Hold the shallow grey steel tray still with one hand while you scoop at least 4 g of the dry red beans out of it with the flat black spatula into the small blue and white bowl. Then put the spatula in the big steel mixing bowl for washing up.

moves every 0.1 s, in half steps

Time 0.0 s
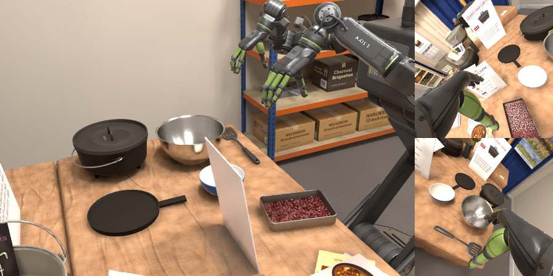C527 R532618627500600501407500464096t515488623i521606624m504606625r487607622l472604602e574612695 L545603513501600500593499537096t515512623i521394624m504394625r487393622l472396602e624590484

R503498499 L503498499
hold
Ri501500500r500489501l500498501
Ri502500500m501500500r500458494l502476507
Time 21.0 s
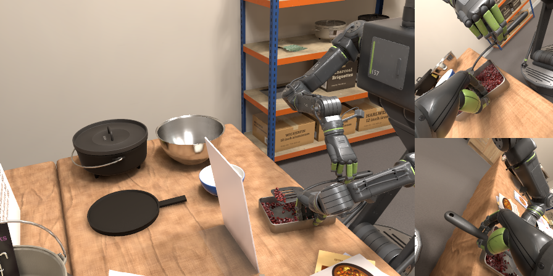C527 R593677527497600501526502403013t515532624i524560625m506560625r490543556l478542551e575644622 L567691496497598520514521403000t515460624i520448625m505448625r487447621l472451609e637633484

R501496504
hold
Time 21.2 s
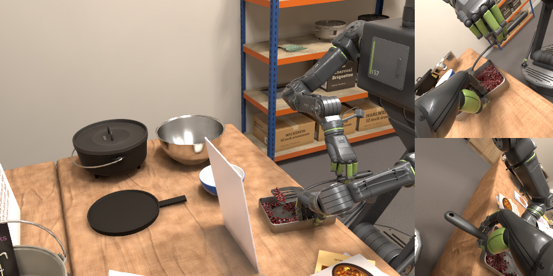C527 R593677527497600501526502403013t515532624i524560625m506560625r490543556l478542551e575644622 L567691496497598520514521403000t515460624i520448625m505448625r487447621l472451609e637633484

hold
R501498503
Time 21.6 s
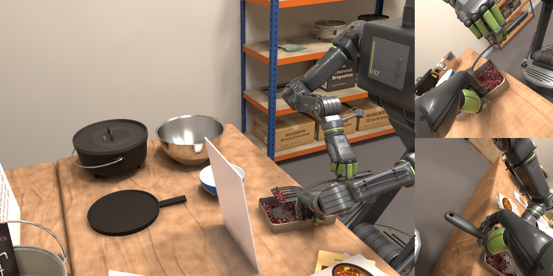C527 R593677527497600501525502403013t515532624i524560625m506560625r490543556l478542551e575644622 L567691496497598520514521403000t515460624i520448625m505448625r487447621l472451609e637633484

R495494503498502499500
R486492506498506499500t504524491i498488496
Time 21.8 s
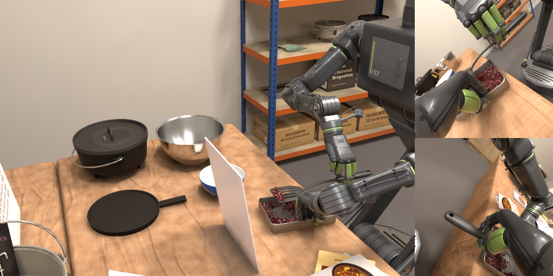C527 R592677527498600500524501403013t515532624i524560625m506560625r490543556l478542551e575644622 L567691496497598520514521403000t515460624i520448625m505448625r487447621l472451609e637633484

R474490509498510499500
R464488508498512499500
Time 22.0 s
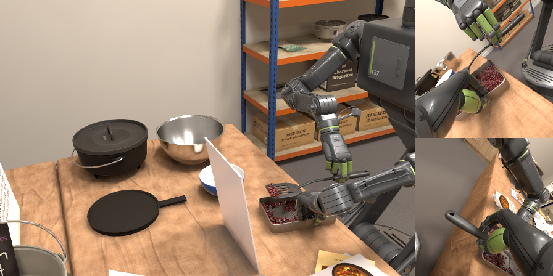C527 R590676527498600500521501402013t515532624i524561625m506560625r490543556l478542551e574644623 L567691496497598520514521403000t515460624i520448625m505448625r487447621l472451609e637633484

R451486510498516499500
R442486511501520498500
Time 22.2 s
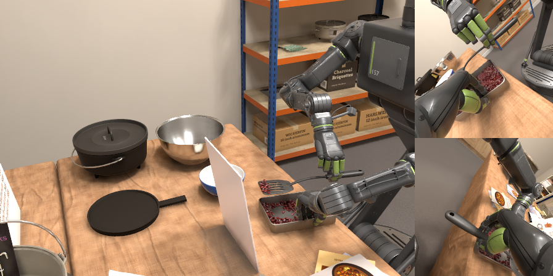C527 R585675528498600500516500401013t515532624i524561625m506560625r490543556l478542551e573643625 L567691496497598520514521403000t515460624i520448625m505448625r487447621l472451609e637633484

R435486513501524498500
R429486514498524499500
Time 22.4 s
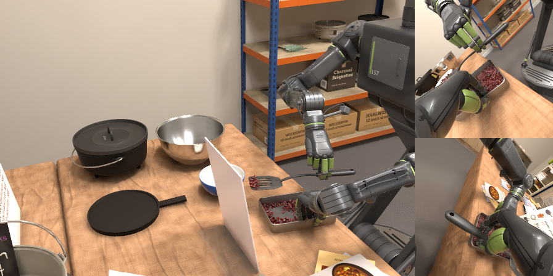C527 R576674530500600500505500400013t516532624i524561625m506560625r490543556l478542551e572642626 L567691496497598520514521403000t515460624i520448625m505448625r487447621l472451609e637633484

R426490515498524499500
R425494512500524500500
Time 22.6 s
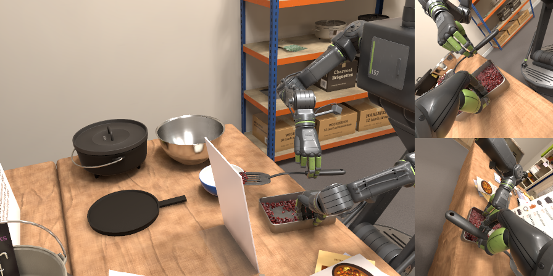C527 R568673531500600500496500400013t516532624i524561625m506560625r490543556l478542551e571642628 L567691496497598520514521403000t515460624i520448625m505448625r487447621l472451609e637633484

R425498512500524500500
R429498512499522502500
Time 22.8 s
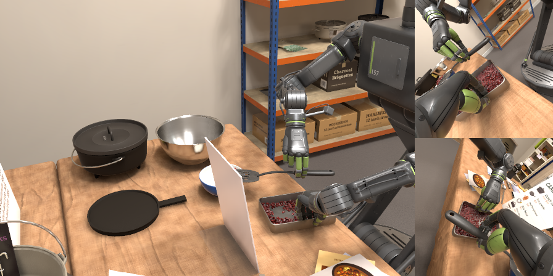C527 R560673532500600500487500401013t516532624i524561625m506560625r490543556l478542551e570641629 L567691496497598520514521403000t515460624i520448625m505448625r487447621l472451609e637633484

R438498512500520500500
R445498510501518498500 Lm499507497l500502500
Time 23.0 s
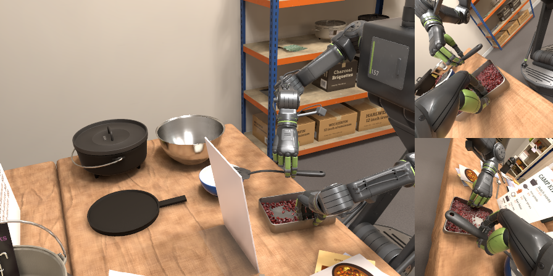C527 R553673533501600500480500402013t516532624i524561625m506560625r490543556l478542551e569640630 L567691496497598520514521403000t515460624i520448625m505448625r487447621l472451609e637633484

R453496509499514496500
R464490508498510493500
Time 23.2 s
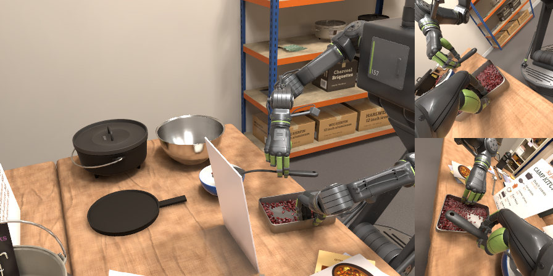C527 R548673534503600500475500403013t516532624i524561625m506560625r490543556l478542551e569639630 L567691496497598520514521403000t515461624i520448625m503448625r487448621l472452609e637633484

R475484507497506491500 Lm501505498
R481478507494504486500
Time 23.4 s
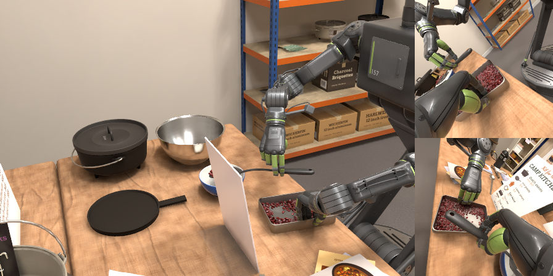C527 R546671534507600498473500404013t516532624i524561625m506560625r490543556l478542551e568638629 L567691496496598520514521403000t515461624i520448625m503448626r487448621l472452609e637633484

R488470505493502481500
R492466506494500477500
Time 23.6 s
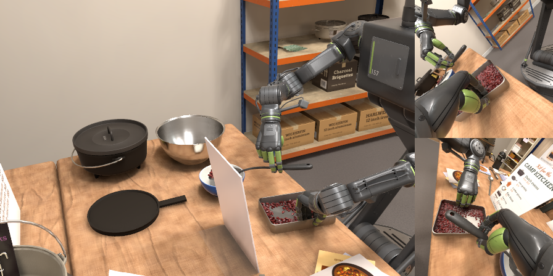C527 R545669534513599496473500404013t516532624i524561625m506560625r490543556l478542551e568637629 L567691496496598520514521403000t515461624i520448625m504448626r487448621l472452609e637633484

R492464506493500475500
R490462505491500474500
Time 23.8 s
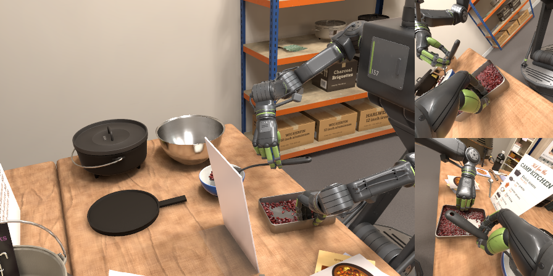C527 R544665534525597493472500404013t516532624i524561625m506560625r490543556l478542551e567636629 L567691496496598520514521403000t515461624i520448625m504448626r487448621l472452609e637633484

R487462507492500472500
R485462508494500473500
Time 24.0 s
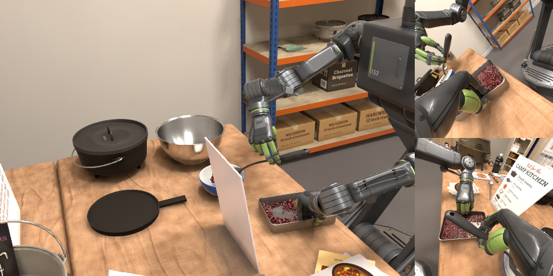C527 R543662535533594491472500404013t516532624i524561625m506560625r490543556l478542551e567634628 L567691496496598520514520403000t515461624i520448625m504448626r487448621l472452609e637633484

R481462507494500471500 Lt501478491m500506497l500501499
R481464509492500472500
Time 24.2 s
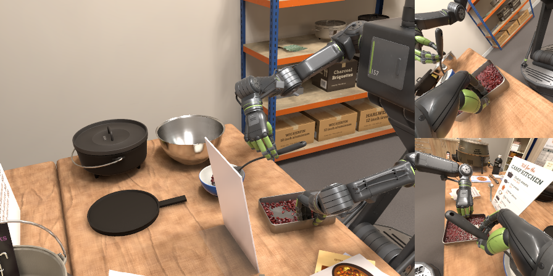C527 R541658535543590489472501404013t516532624i524561625m506560625r490543556l478542551e566631625 L567691496496598520514520403000t515461624i520448625m504448626r487448621l472452609e637633484

R481466509491500474500
R481470509493500477500
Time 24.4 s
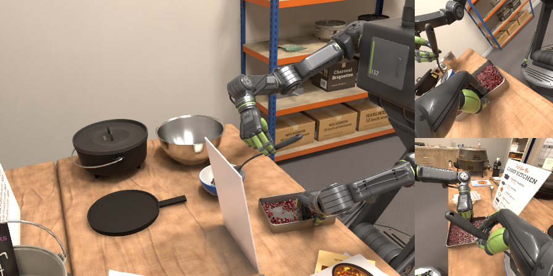C527 R539653536553583485473500404013t516532624i524561625m506560625r490543556l478542551e565629624 L567691496497598520514520403000t515461624i520448625m503448626r487448621l471451609e637633484

R485474508496500480500
R489480507496500486500t502524491
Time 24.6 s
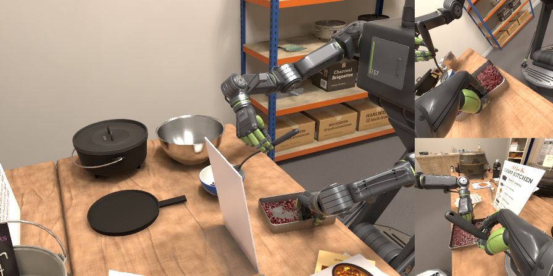C527 R537651536559579484473501404013t516532624i524561625m506560625r490543556l478542551e565626622 L567691496497598520514520403000t515461624i520448625m503448626r487448621l471451609e637633484

R494486505497500491500
R496490505
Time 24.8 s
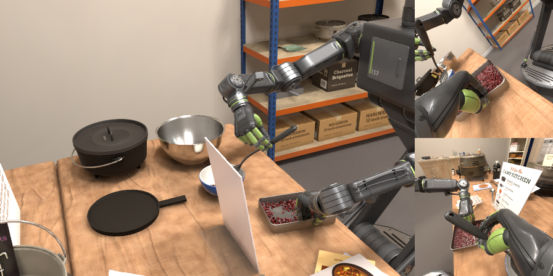C527 R536650536562577483473501404013t515532624i524561625m506560625r490543556l478542551e565625620 L567691496497598520514520403000t515461624i520448625m503448626r487448621l471451609e637633484

R499494504501500498500
hold
